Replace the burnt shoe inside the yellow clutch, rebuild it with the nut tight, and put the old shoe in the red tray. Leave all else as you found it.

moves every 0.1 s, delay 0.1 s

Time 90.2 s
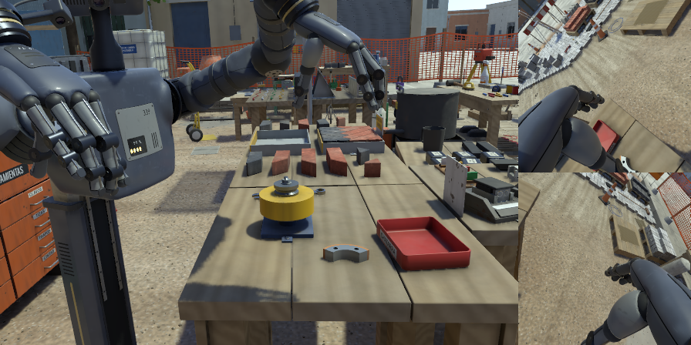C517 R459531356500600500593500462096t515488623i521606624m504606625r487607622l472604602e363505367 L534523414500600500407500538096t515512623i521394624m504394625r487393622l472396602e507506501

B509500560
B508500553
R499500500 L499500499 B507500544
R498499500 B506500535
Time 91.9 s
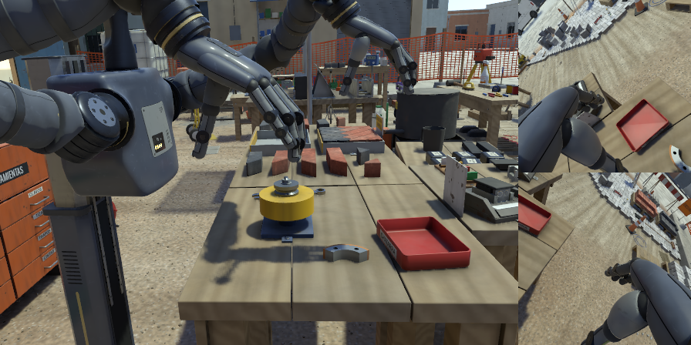C517 R495531372500600500599500485096t515488623i521606624m504606625r487607622l472604602e396506360 L554523445500600500401500514096t515512623i521394624m504398625r488395622l472396602e508506521

Li495500500m501554465r502562471l505552498
Lm502539454r502552450l507561471
Li498500500m502516466r503524452l505539452
Ll502512465
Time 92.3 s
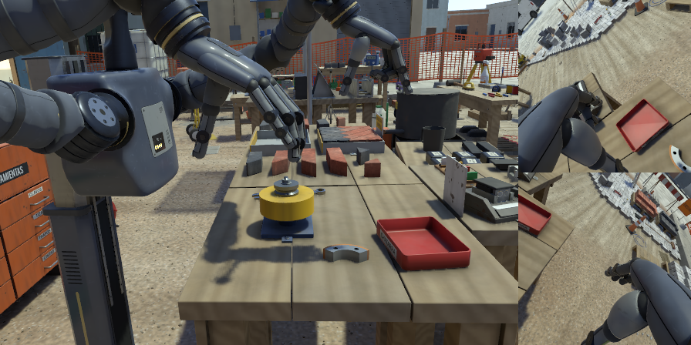C517 R495531372500600500599500485096t515488623i521606624m504606625r487607622l472604602e396506360 L554523445500600500401500514072t515512623i516396624m505454584r490459582l478458587e508506521

Ll500499484
Ll500499496
Lm500500499l500499497
Ri501500500r500492501l500499501
Ri502500500m501500500r500462496l502480507
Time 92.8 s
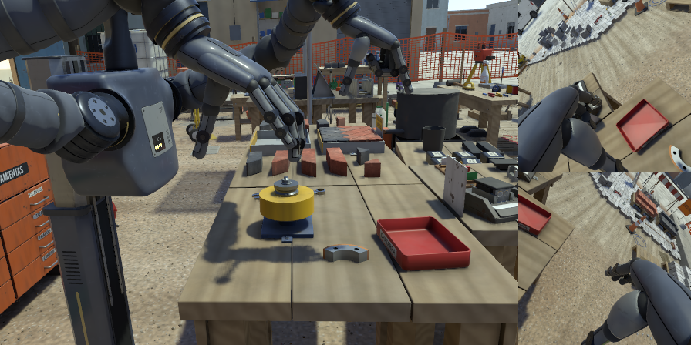C517 R495531372500600500599500485096t515488623i521606624m504606625r487606622l472604602e396506360 L554523446500600500401500514072t515512623i515394624m506456574r490460566l478461560e508506521

Rm502500500r502438471l505448498
Ri502500500m502500500r502449450l507439471
Rr503476452l505461452
Rl502488465
